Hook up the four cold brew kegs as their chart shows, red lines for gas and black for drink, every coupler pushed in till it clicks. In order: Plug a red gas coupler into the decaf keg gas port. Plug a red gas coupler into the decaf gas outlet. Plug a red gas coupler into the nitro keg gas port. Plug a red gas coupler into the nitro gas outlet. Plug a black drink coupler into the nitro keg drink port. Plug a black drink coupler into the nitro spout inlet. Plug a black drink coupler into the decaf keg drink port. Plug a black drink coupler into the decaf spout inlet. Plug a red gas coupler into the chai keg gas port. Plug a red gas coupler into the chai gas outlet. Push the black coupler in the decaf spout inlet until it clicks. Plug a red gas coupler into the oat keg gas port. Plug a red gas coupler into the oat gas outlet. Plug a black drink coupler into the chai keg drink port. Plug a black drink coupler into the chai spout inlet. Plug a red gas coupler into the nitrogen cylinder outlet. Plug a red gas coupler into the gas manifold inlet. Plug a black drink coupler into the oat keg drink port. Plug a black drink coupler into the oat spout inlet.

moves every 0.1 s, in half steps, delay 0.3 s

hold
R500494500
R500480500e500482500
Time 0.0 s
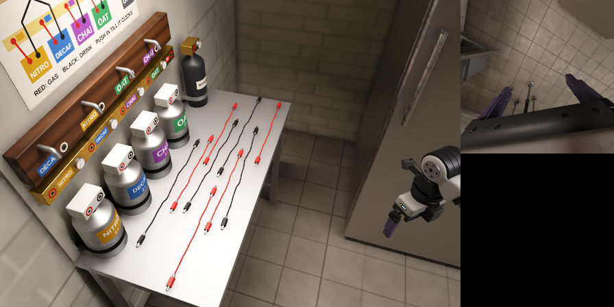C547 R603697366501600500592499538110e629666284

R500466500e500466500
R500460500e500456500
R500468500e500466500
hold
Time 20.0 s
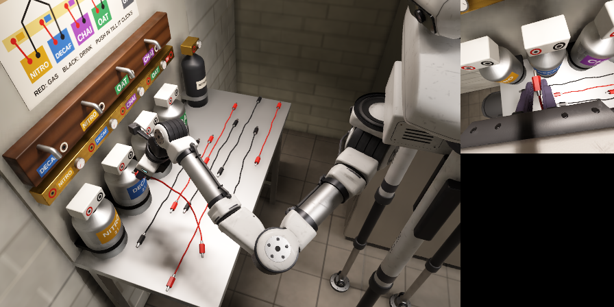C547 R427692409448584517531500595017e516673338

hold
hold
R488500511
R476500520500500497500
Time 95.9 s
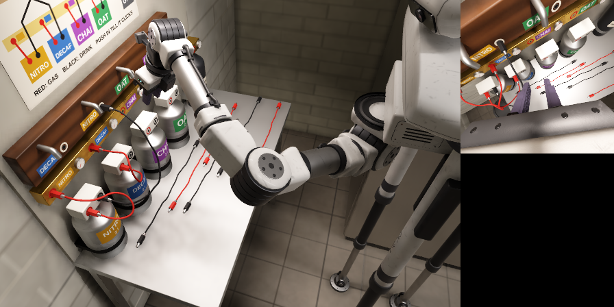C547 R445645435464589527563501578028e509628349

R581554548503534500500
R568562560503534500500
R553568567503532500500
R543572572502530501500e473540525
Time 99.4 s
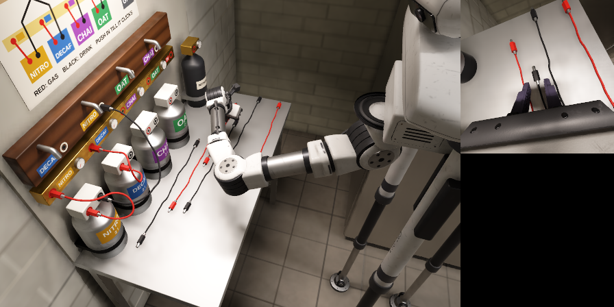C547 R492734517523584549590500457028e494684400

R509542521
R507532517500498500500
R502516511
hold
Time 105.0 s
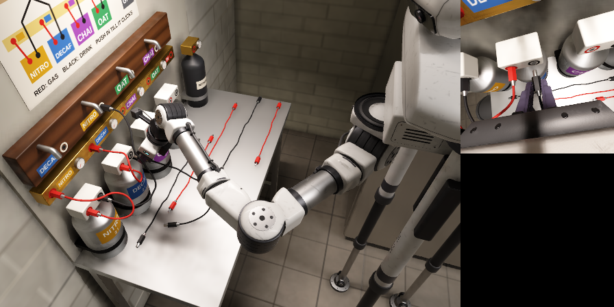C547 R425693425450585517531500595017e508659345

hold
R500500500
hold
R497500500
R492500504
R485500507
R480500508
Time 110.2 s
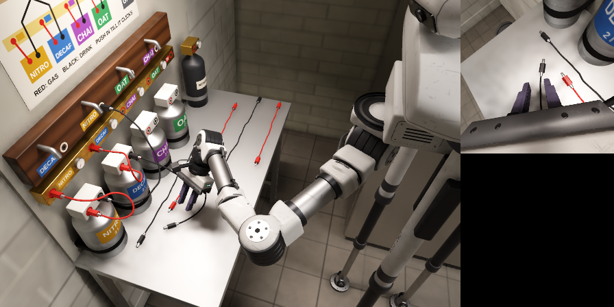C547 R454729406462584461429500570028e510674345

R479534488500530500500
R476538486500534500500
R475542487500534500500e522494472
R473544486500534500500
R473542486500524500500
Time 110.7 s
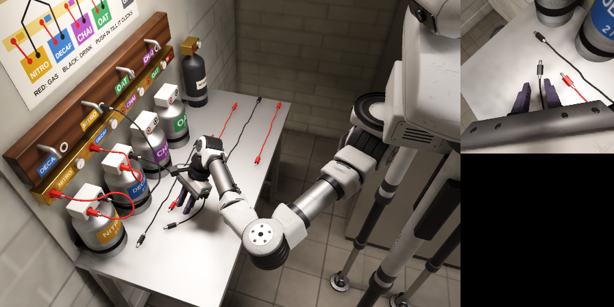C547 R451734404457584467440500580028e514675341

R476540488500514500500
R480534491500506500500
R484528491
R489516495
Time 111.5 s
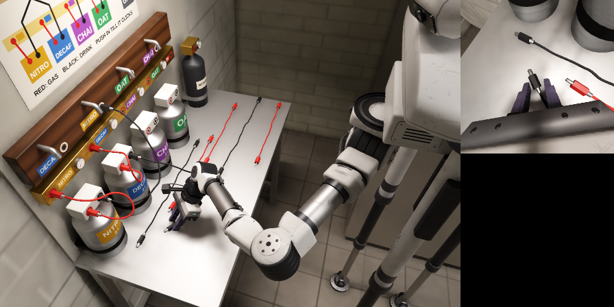C547 R442747400451584477459501591028e517677338

hold
hold
hold
hold
hold
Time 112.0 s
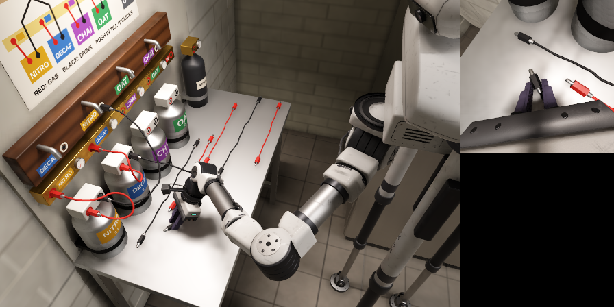C547 R443747400451584477459501591017e517677338

hold
R496474495500502500500e500480493
R493444493500506500500e503464485
R489416488500508500500e508450479
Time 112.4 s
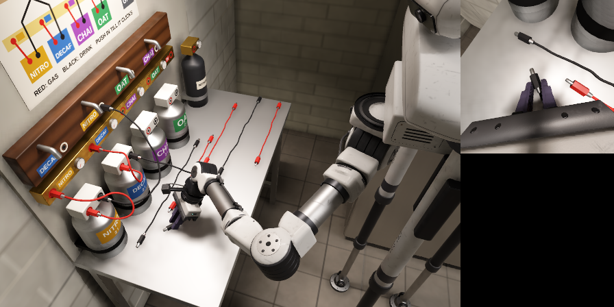C547 R443747400451584477459501591017e517677338

R492406487500512500500e514446473
R490396486500516500500e518438471
R492394484500520500500e520434472
R492390484500520500500e523434475
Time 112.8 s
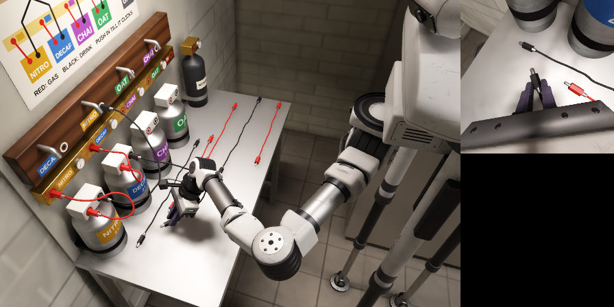C547 R441735398450584479462500593017e518668334

R493392485500520500500e524442476
R492388484500520500500
R492394484500520500500e524450483
R489390485500520500500e525444486
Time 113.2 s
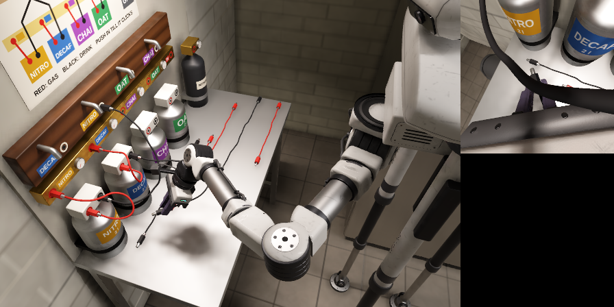C547 R440714395447584486475500597017e523655329

R488392486500522500500e521448491
R483392486498522499500e516452494
R478392487498520499500e507460500
R470394486500520500500e500464507
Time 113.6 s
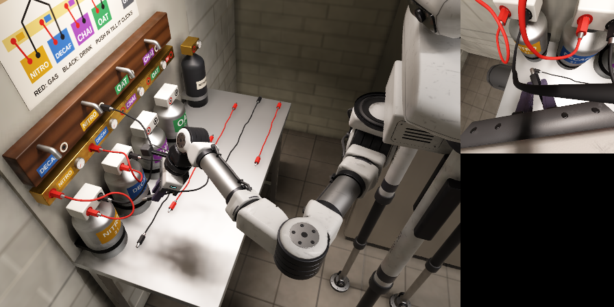C547 R438692392446584494489500599017e527645326

R464398489500520500500e495468511
R454404492500522500500e483468520
R442416496500522500500e473474528
R428434501500520500500
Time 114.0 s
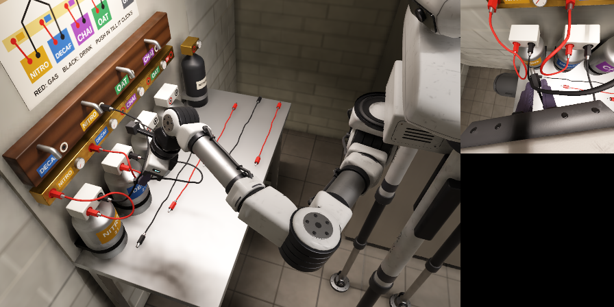C547 R433671390446584502504500600017e528637327

R419454507499520502500
R415472513499518502500
R415484513499516502500e445500557
R423490512499514502500e451498556
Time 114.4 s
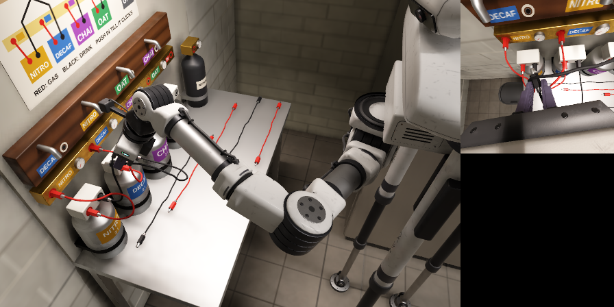C547 R421655389447584510519500598017e520633335

R437494509499512502500e461498548
R464498506
hold
R498498499
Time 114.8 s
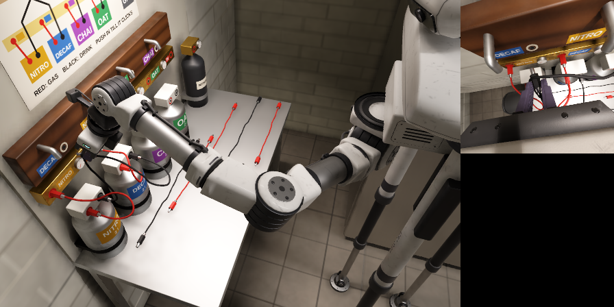C547 R405652392449584516530500595017e510633346

hold
hold
hold
R500500500
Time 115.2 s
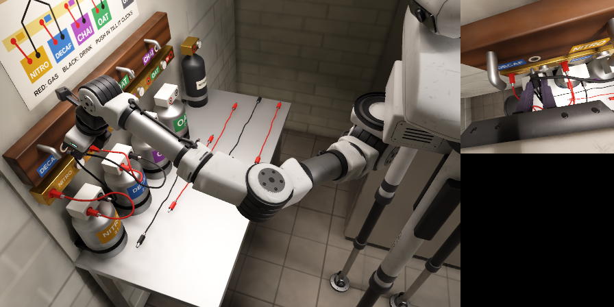C547 R402651392449584517532500595017e509633347

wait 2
R498498503503504507500
R497496508504506515500
R496496509505508518500
R496496509506506516500
R490496508
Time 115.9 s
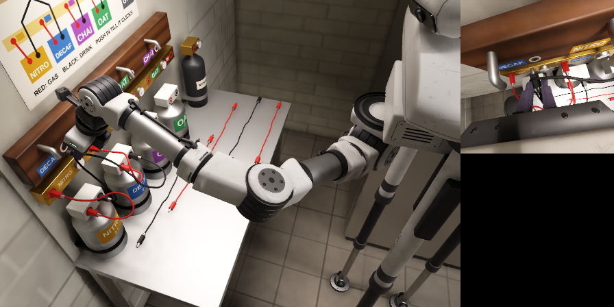C547 R402651393447583518533500594017e510635345

R487498505
R489498505
hold
hold
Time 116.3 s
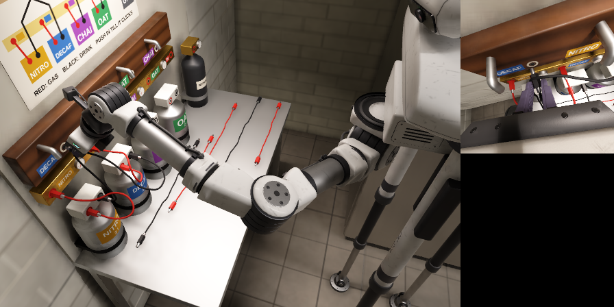C547 R400651394440577522536501593017e510637344

hold
R493500503
R489500505
R483500507
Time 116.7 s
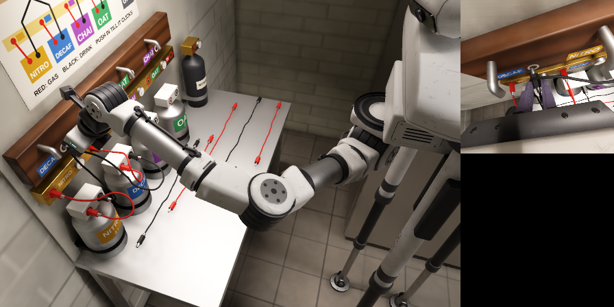C547 R399651395440577522536501593017e510637344

R478498507
R473498510
R469500513
R473502510e490498515
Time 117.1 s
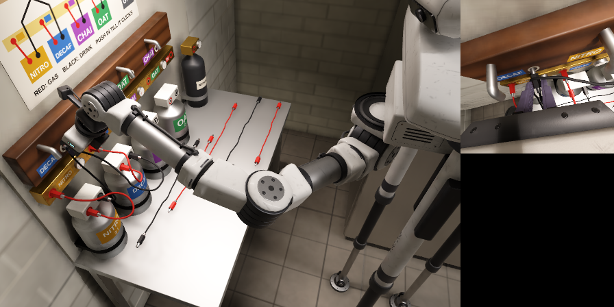C547 R398651395442578522536501593017e508637347

R475500512e491496513
Re494498508
hold
R487502508
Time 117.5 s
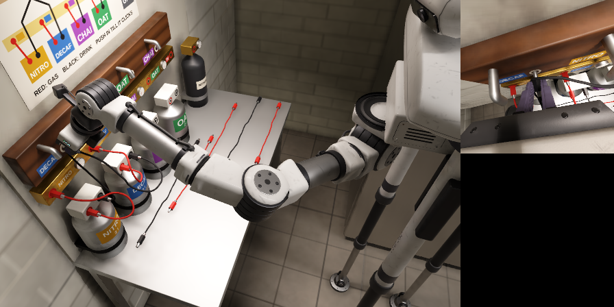C547 R396650395443579522536501593015e507636349

R497504505
R497504505503502507500
R497502505
hold
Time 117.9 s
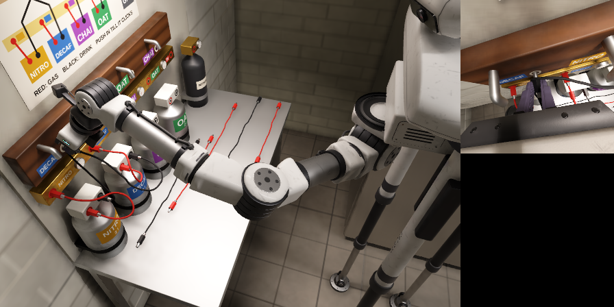C547 R396650395441578522536501593014e507636348

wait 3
R498500503
hold
hold
R510500497495496489500
R522500493492492480500
R520498492493492483500
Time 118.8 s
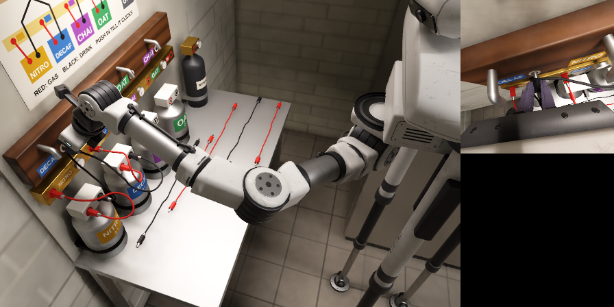C547 R396651396440577522536501593014e508637347

hold
hold
R500500500
hold
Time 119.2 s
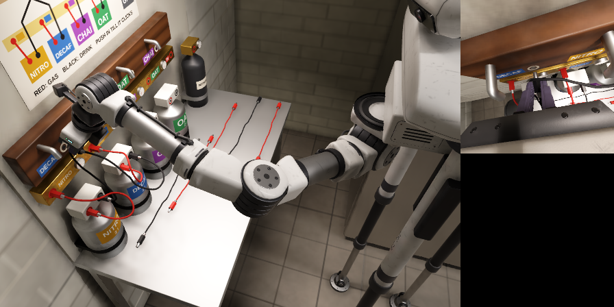C547 R399650395447583517533501594014e507633350

R499500502
R492500501
R485500504
R488500504498500499500
R495500504
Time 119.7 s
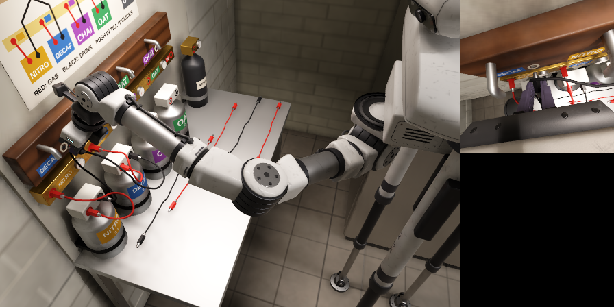C547 R399650395448583517533501595014e506633351

hold
hold
hold
hold
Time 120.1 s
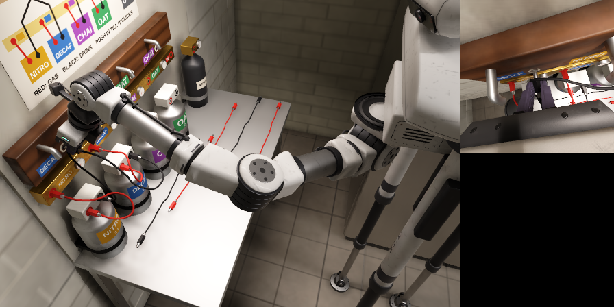C547 R397651396448584517533502594014e505633353

R498498499
R496498499
R492498501
R488500504
R487500505
R487500505
